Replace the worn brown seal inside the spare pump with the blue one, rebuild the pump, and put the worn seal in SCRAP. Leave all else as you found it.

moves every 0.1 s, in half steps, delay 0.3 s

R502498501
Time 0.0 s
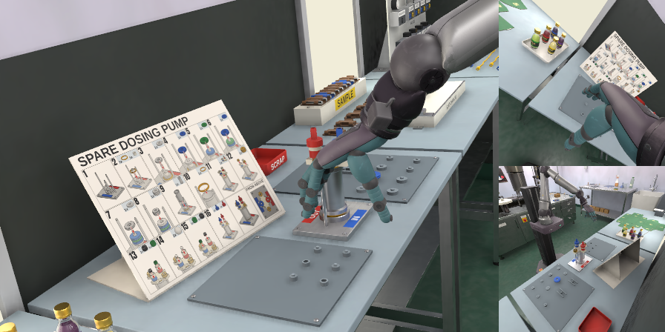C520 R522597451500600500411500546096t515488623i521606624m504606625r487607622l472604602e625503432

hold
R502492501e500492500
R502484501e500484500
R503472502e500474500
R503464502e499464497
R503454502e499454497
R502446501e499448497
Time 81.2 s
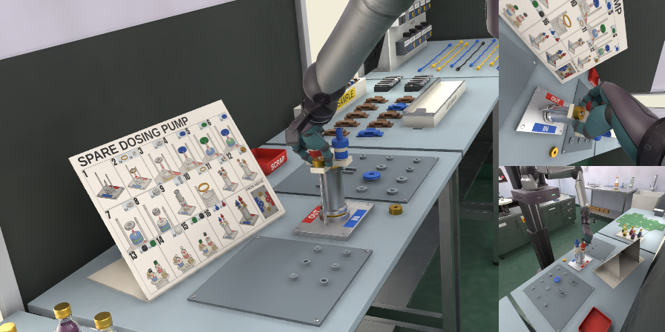C520 R522608542540587527443501582016t514525624i515568625m507543572r490539562l479539556e554509445

R505496503503536499500t501507499i501493498m500500498r500500498l500501499
R510498499501504498500t501508498i501491497m500500497r500500497l501500497
R509498496500468500500t501509498i502490497m500500497l501500497
R509500491498426499500t500507498i501491498m500500497r500500497l501500497e537478445
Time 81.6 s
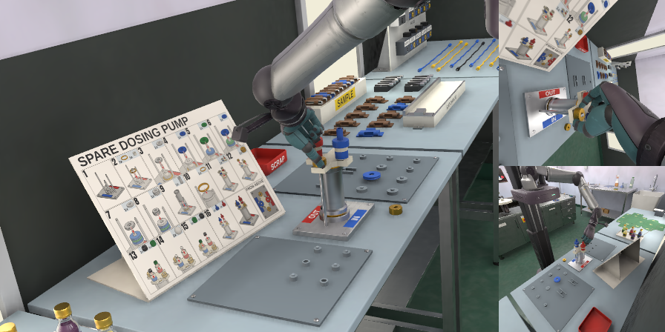C520 R521607543549587506488500599013t515527624i515566625m507544574r490541566l479539559e550516452

R510498490500394500500t500509498i501489498m500500497r500500497e541458438
R512498491500382500500t499510498i501488497m500500497l500500498
R515498494503384499500t499511497i502486496m500500497r500500497l500500498
R517498498503384499500t499512497i502485496m500500497l500500498
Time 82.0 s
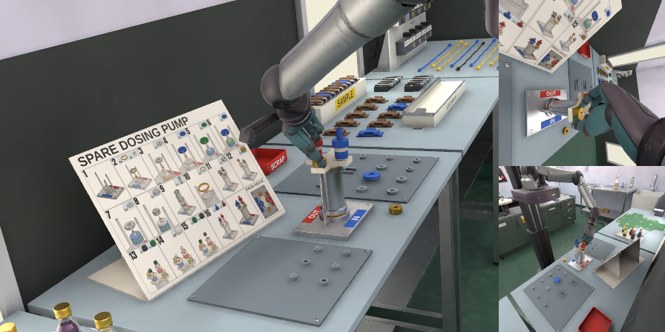C520 R521607542545587520459501591012t516528624i515565625m507544570r490540562l479539556e554513446

R516498500503382499500m500500497r500500497l500501498
R517496498502378501500i502487496m500500497l500501498
R516498500499368502500t496514496m500500497r499501498e436476629
R515498497496358503500e445526621
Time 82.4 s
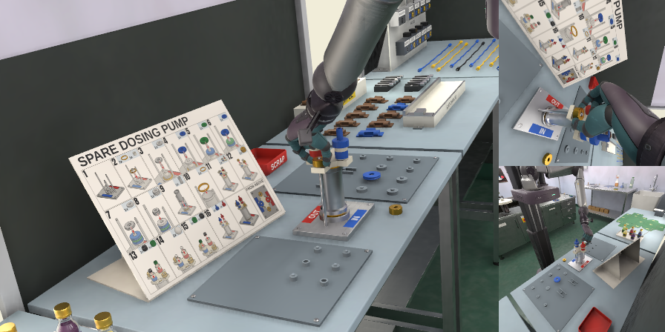C520 R522607542525586544413501549012t518527624i515564625m507544566r491540559l479540553e548495453

R517500493495376502500m500501499l500501499e460550590
R517500493495412502500t496513497i502490497r500501499
R512500495496460500500t498506499i501495499
R506500497497504501500t501498500i500499500m500499500r500500501l500499501
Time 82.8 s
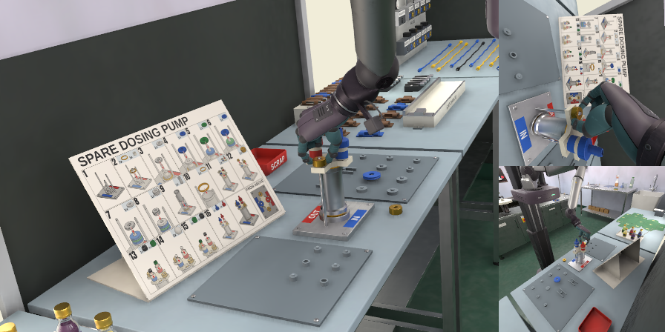C520 R522607542490586550402501479012t518526624i515563625m507544563r490541557l479541552e539494471

R498498499499554502500t502496500i500501499r500499501
R493498501500600500500t501495500i500501499e528446436
R491498500500624500500t501497500
R496500495498626499500t499500500i500503500m500500502r500500501l501500501
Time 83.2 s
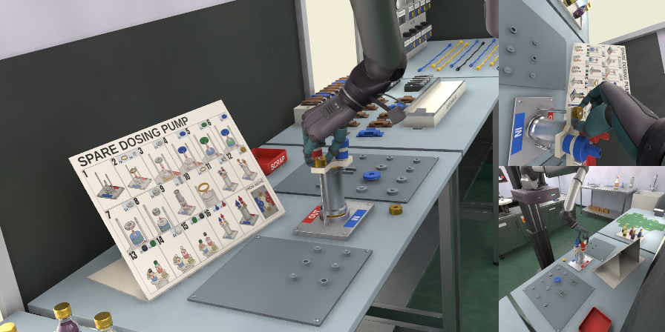C520 R522607542486586548404500472015t517525624i515565625m507544563r490541557l478540552e538495474

R499500493497620501500i500503501m500499506r500500502l501499502
R497502494497612501500t499501500l501499502
R493502492496606503500t499500500i500502500m499500505r500498503l501499503e582634379
R488500489496602503500t498502500i500498500m499501506r500500507l500500505e557624429
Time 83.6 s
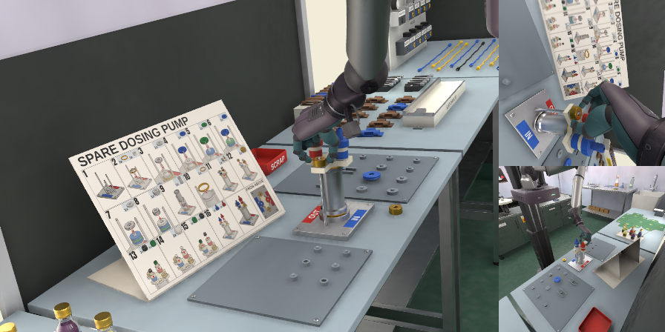C520 R522607544519586547407500537018t517523624i515568625m507543566r490541559l479540553e545491459

R489496499501610503500t498504500i500496500r500500506l500500505e522602485
R495494509503624499500t499504500
R500494512504610497500t500504500i500497500
R503494506504574497500t500502500
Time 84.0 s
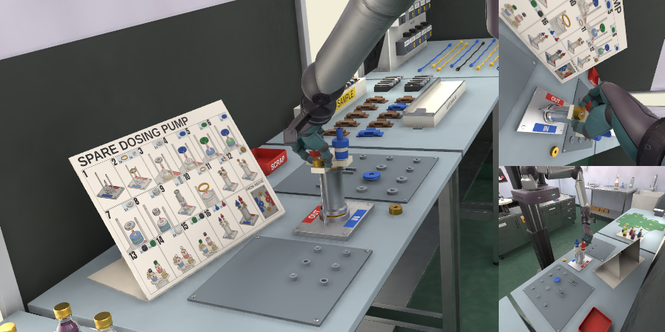C520 R521608542541588526444501583016t515525624i515568625m506544573r490540565l479539558e554509445

R506496501501534498500t501507498i501492498m500500498r500500498l500500499
R507498499501502498500t501513496i501487496m500500497r500500497l501500497
R508498498500464500500t501513497i502487496m500500497r500500497
R508500493500422500500t500510498i501489497m500500497r500500497l501501497e538478443
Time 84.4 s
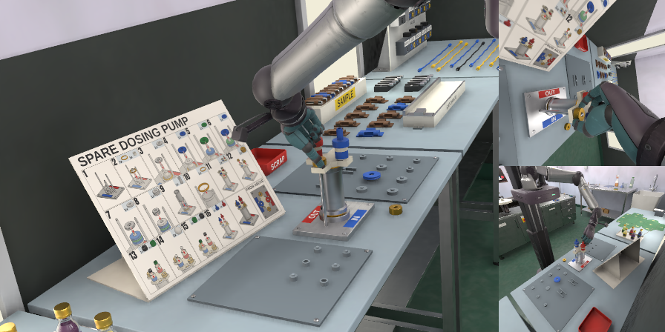C520 R521607542549587506488500599013t515527624i516566625m506544573r490540566l479539559e550516452

R510498490500392500500t500511497i502488496m500500497r500500497e542456436
R514498492500380500500m500500497r500500497l500500498
R515498494503380499500m500500497r500500497l500500498
R515496497503380499500m500500497l500500498
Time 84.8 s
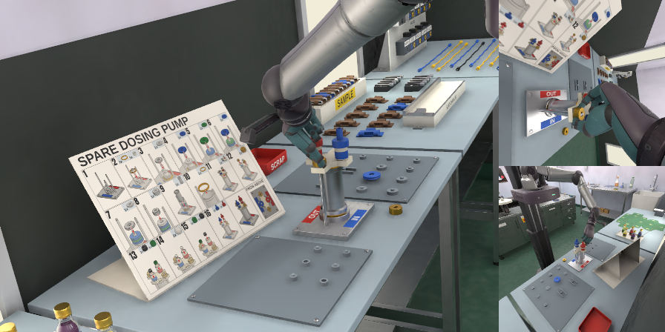C520 R521607542545587520458500591012t516528624i515565625m506544569r490540562l479540556e554513446

R515496497504378500500t499512497i501489497m500500497r500501497l500501498e428386616
R514496496502376501500e432432625
R515496494499364502500t497513497m500501498l500501498e437480632
R516498495495358502500t496513497m500501498r499501499e444526624
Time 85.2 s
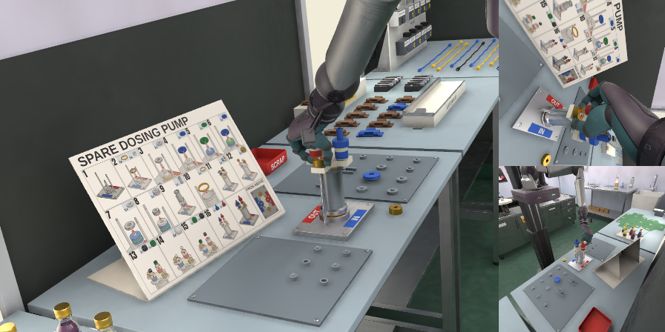C520 R522607543524586545411501546012t518527624i516564624m506544565r490540558l479540553e547494454

R517500493493382501500e459542596
R515500494493420501500t496511497i501492498l500501500e475538562
R510500494495470502500t499504499i501497499r501500500
R505500496497514501500t501498500i500500499m500500501l500499500
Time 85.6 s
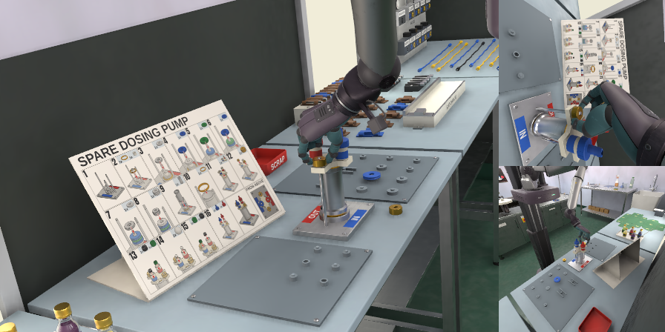C520 R522607542488586550403501476013t518527624i516564625m506545563r490541557l478541551e539494472

R496498498501566503500t502496500i500501499l500499500
R491498500502606501500e531448430
R491496500500624500500e544460403
R496498495498624499500
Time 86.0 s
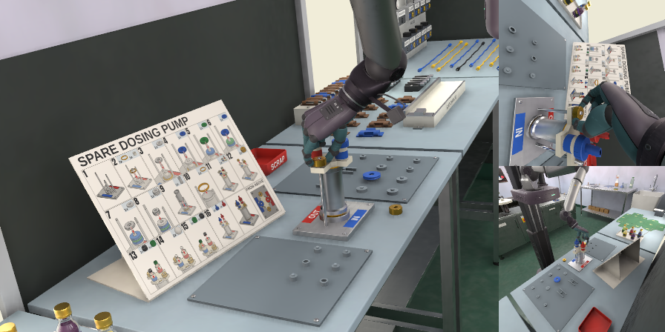C520 R522607542487587548403500474015t517525624i516566624m506545563r491541557l478541551e538494474

R498500495497618501500
R497502494497612501500
R491502491496606503500r500499501l501500501e580638386
R490500490496604503500t497504501i500500502m500499511r499499509l501498508e550620441
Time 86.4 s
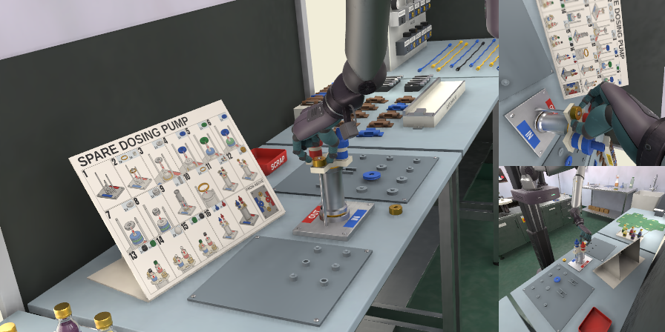C520 R522607544520586547408500540017t518523624i516566624m506545564r491541557l478541551e545492458

R491496500501614503500r499499509e513596498
R497494510503624499500t497504500i499498501
R500494512504604497500t499502499i500498499m500500502
R503494506504566497500t501507498i501493498m500500498r500500499l500501499
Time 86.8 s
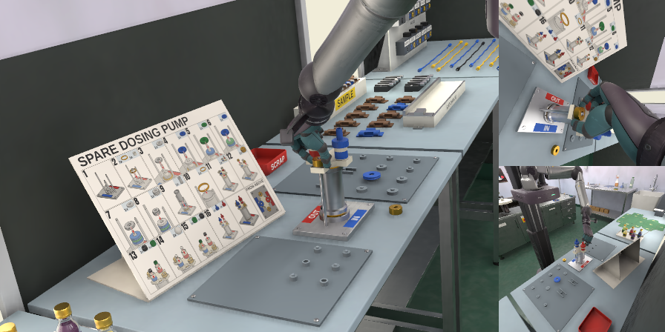C520 R521608542542587525447501585015t516526625i515567626m506543572r490540564l479539558e554510445

R506496501501526498500t501513496i502488496m500500497r500500497l501500497
R508498498501496498500t501510498i501491498m500500497l501500497
R507498495500454500500t500504499i500496499m500500497r500500497l501500497
R509498491500414500500t500505499i500494499m500500497r500500497e540472440
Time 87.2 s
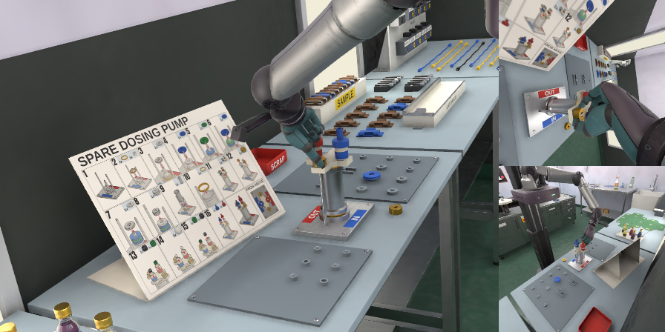C520 R521607542549587506488500599012t515528624i516565625m506544572r490540564l479539558e550516452

R512498491500388500500t499507498i501493498m500500497l500500498e536446442
R513498493500382500500t499509498i501491498m500500497r500500497l500500498e509416475
R515498497503384499500t499510498i501489497m500500497l500501498
R516496500503384499500t499511497i501488496m500500497r500501497l500501498e436370593
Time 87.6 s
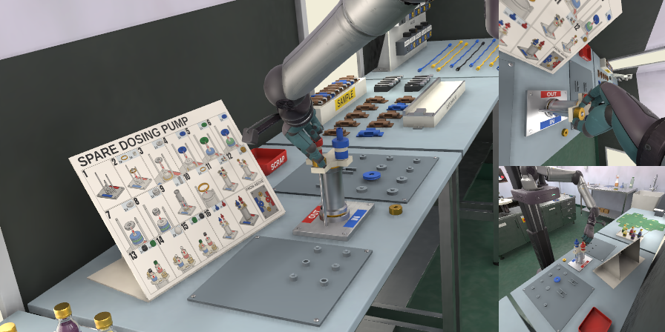C520 R521607542544587522455500589012t516528624i515566625m506544569r490540561l479539555e554512446

R516496500504384500500t499513497m500500497e425386625
R514496496501380503500i502489497m500500497l500501499e430428633
R512496495499368502500t497513496m500501498r500501499l500501499e440482627
R515498494496360503500e448532615
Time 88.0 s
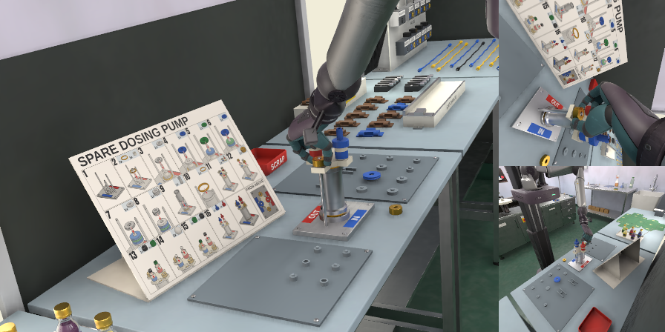C520 R522607543523586545411501545012t518527624i515564624m507544565r490541558l479540552e547494455

R517498493495382502500e462546591
R516498495493418501500t495515496i501491497r499501499l500501499e475540562
R512498495496456500500e490528531
hold
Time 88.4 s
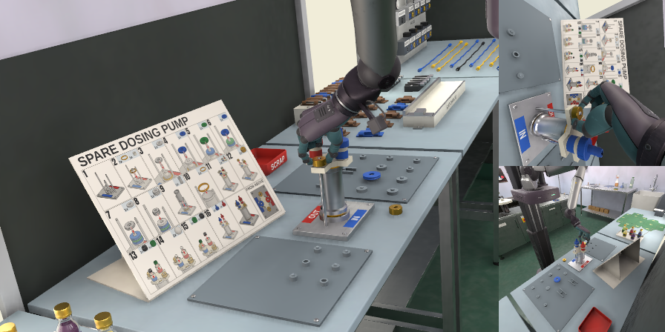C520 R522607543488586550403501476013t518527624i516564625m507545563r490541557l478541551e539494472

Rt498511497i502487496r500501499
hold
hold
R503498499500516500500t499509498i501490498
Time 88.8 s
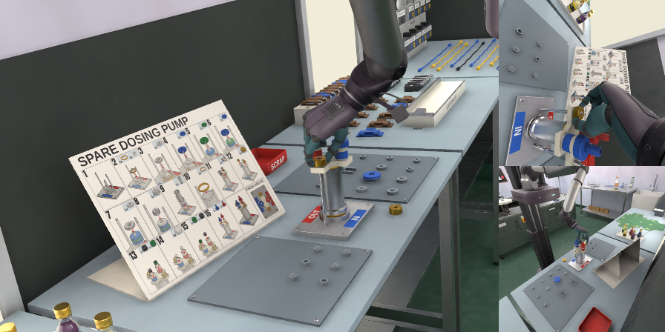C520 R523607542479587546409500459012t515528624i515565625m507545563r490542556l478542551e537498476

R499498497500538500500t500504499i501496499
R494496499500578500500t500499500i500501500
R490496501500612500500t500498500i500503500e534444421
R491496500500626500500e546464400
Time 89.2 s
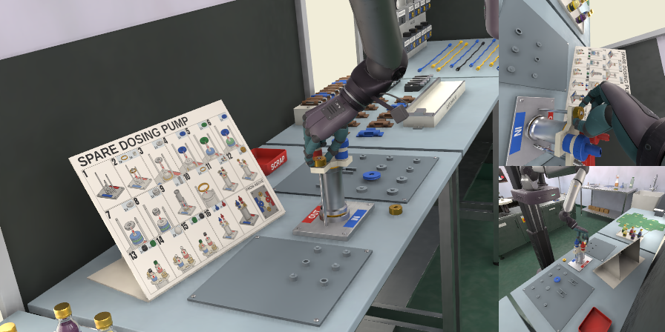C520 R522607542482587547406500465013t515527624i515565625m507545563r490543555l478542550e538496475

R495498497500624500500i500501500
R498502495497618501500
R495504493497610501500
R491502491496606503500e577636392
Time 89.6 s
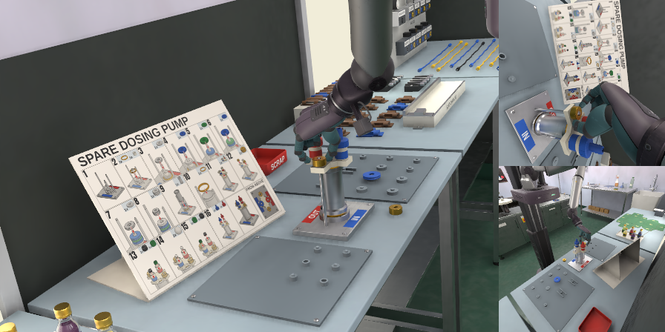C520 R522607544509586550402500518017t514524624i515568625m507545563r490543555l478542550e541490467

R490500490496604503500t501504500i500497500m500499511r500498511l501497509e549620444
R490496501502616501500t501500500e506592506
R496494511503624499500i500501500e471570553
R500494512504600497500t500504499i500496499r500500501
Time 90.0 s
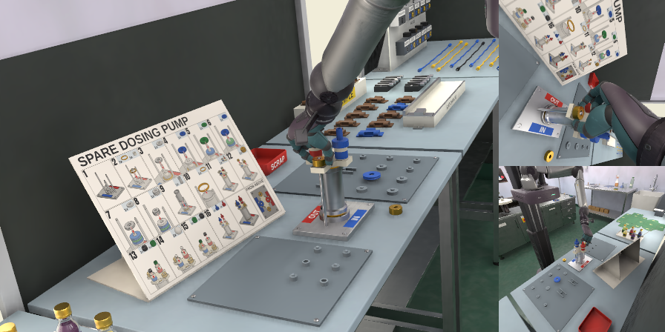C520 R522608542538587531436501576015t515526624i515567625m507544565r490542558l478541552e554507445

R503494506504562497500t501511498i501491498m500500498r500500497l500501498
R506496501501522498500t501515497i502487497m500500497l501500497
R508496498500492500500m500500497r500500497l501500497
R507498495500450500500t501514497i501488497m500500497r500500497l501501498
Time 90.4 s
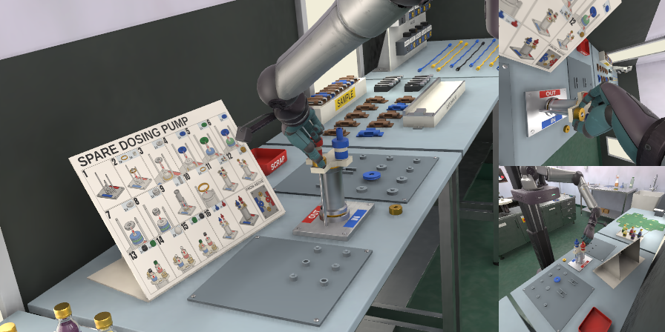C520 R521607543549587508483500599014t515526624i515566625m507544573r490541566l479539559e551515450

R509498491500410500500m500500497l500500498e540468440
R512498491500388500500m500500497r500500497l500500498e535446444
R513498493500382500500m500500497l500500498
R515498497503384499500t499512496i502487496m500500497r500501497l500501498
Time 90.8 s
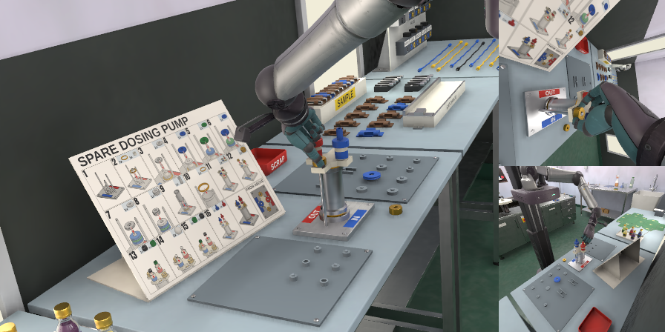C520 R521607542547587516468500595011t516528624i515565625m507544569r490541561l479540555e553514448

R516496500504384500500
R516496500504380502500m500500497r500501498l500501498
R514496499502374501500
R514496496499364502500e440492627
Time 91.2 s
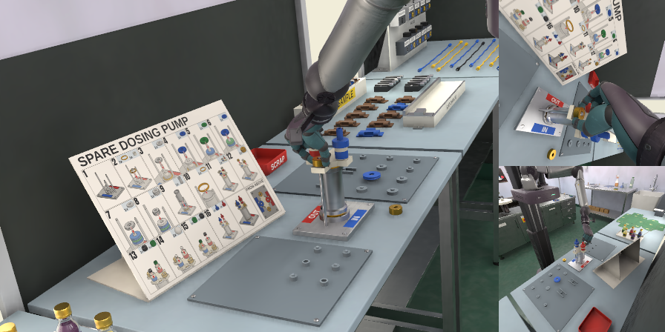C520 R522607542529587541418501557012t517527624i515564625m507544565r490541558l479541553e550497450

R515498494496362503500t496514496i502489497m500501499r500501499l500501499e450536612
R515500493493390501500e466548579
R515500494493430501500t496510498i501493498
R510500494496480500500t500503499i500497499m500499500l500499500
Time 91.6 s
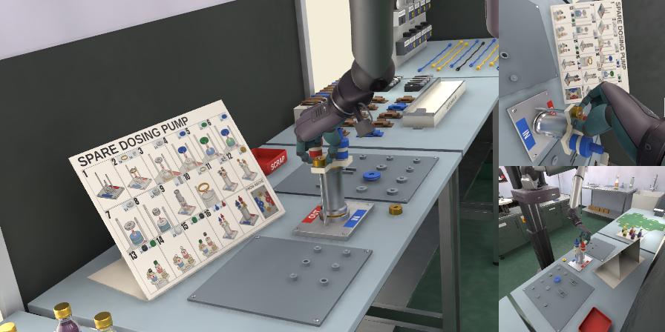C520 R522607543495585552401501489012t519527624i516564624m507544563r490542557l478541551e540492469

R503498495497524501500t502498500i500500499r500499501l500499501
R495498497500574500500t502496500i500501500
R491498500502612501500e535450423
R491498500500626500500e547468398
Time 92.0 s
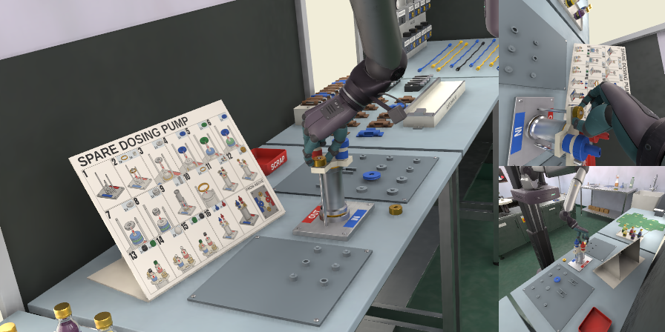C520 R522607542484587547406500467013t517527624i515566625m507544563r490542556l478541551e538495475

R496498495497624501500e560508373
R498500495497616501500
R495502493497610501500
R491502491496604503500e574634397
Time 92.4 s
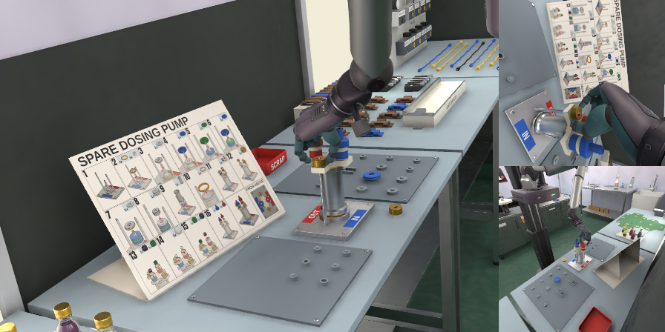C520 R522607544514586549404500528017t519523624i516567625m507544563r490541557l478541552e543490462

R490500490498604504500t496504500i499498500m499500512r500499509l501498508e545616451
R493496501501616503500e500586513
R497494510503622499500t497504500i500501500
R501494510504598497500t499500500i500499500
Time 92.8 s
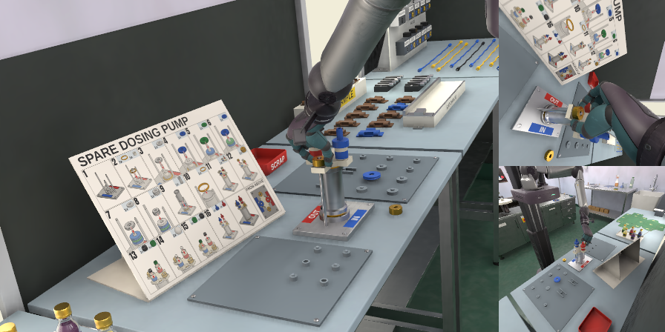C520 R522608542538587530437501577016t518524624i515567625m507543565r490541559l478540554e554507445

Rt500505499i501494499m500500499r500500499l500500499
R504494500501520498500t501511497i501488497m500500497r500500497l501500497
R505496498500488500500m500500497
R507498495500446500500i502489497m500500497r500500497l501501497e527488458
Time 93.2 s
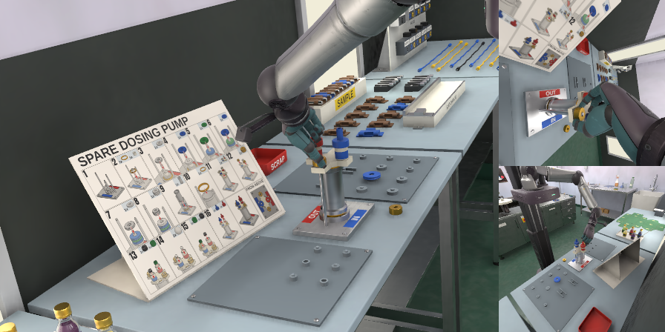C520 R521607542549587507486500599014t515526624i515566625m506544574r490540566l479539559e550515452

R509498491500408500500t501512497i502486496m500500497r500500497e544474435
R510498490500386500500t500513497m500500497l500500498e535444444
R513498493500380500500m500500497r500500497l500500498
R515496497503382499500m500500497l500500498
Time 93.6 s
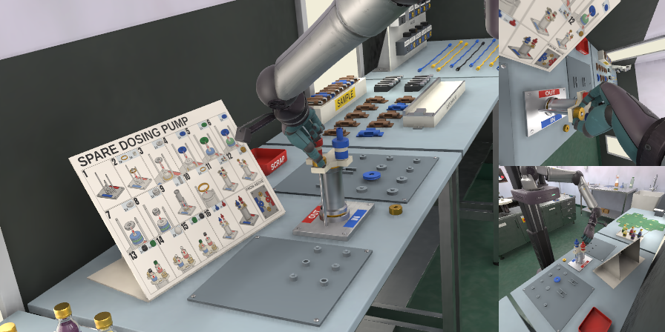C520 R521607542548587513473500596012t516528624i515565625m506544570r490540562l479540556e551514450

R514496499503382499500m500500497r500501497l500501498
R515496497502378501500e428404623
R514496496499372502500t498513497m500500497r499501498l500501498e432448634
R515498494496360503500e438500635
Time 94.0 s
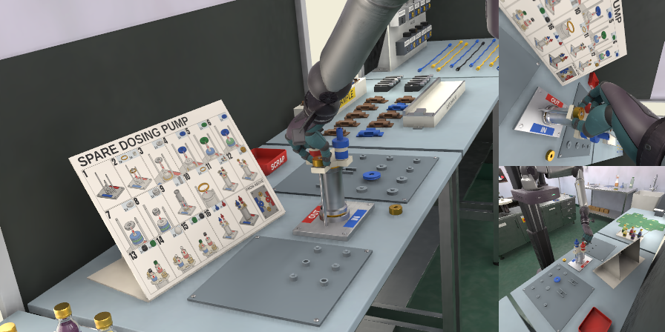C520 R522607542528586542416501555012t517527624i515564625m506544566r491540559l479540553e550497451

R516498495495366502500t495514496i502489497m500501498r499501499l500501499
R517500493495396502500
Rt497509498i501493498
R507498495497488501500t501501500i500498499m500499501
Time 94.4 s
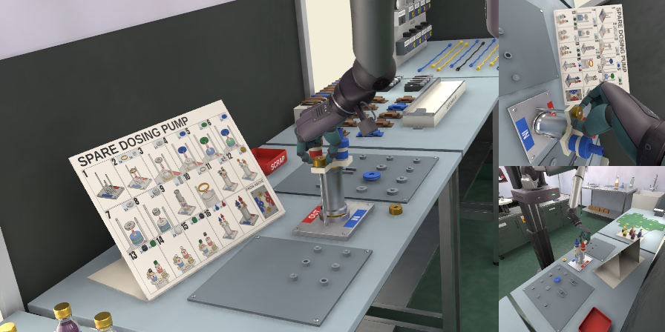C520 R522607543493586551401501485012t518526624i516563625m506544563r490541557l478541551e540493470

R499498497497536501500t502497500i500500499r500499500l500499500
R494498499499584502500t502495500i500501499e522450446
R491498500500616500500i500501500
R494498499500626500500
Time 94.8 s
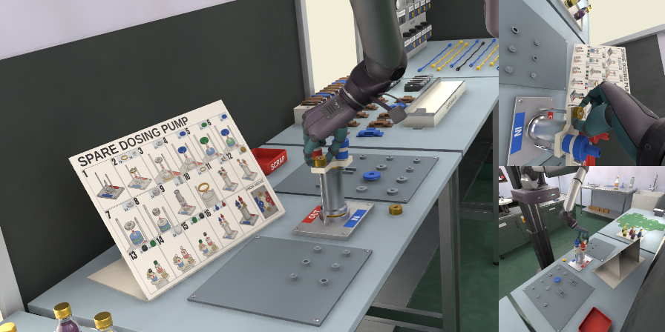C520 R522607542484587548405500468014t517526624i515566625m506544563r490542557l478541551e538495475

R497498496498622499500
R498500495497616501500
R495502493496610503500i500501500m500500501r500500501l501500501e587630361
R491502488496604503500t498501500i500502500m500500505r500500502l500500503e575642400
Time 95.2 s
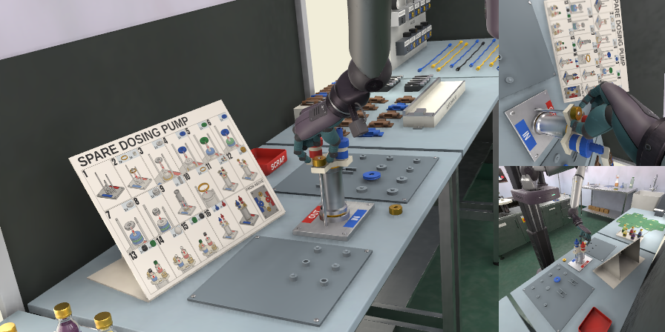C520 R522607544516586549405500531018t518522624i515567625m506544563r490541557l478541551e544490461

R489498494499608502500t497505500i500497500m500500511r500500509l501498508e537616461
R493496505502620501500i500497500m500500509e496590520
R498496512503620499500t498504500r500500506e466562559
R503494511504590497500t499500500i500499500e468542555
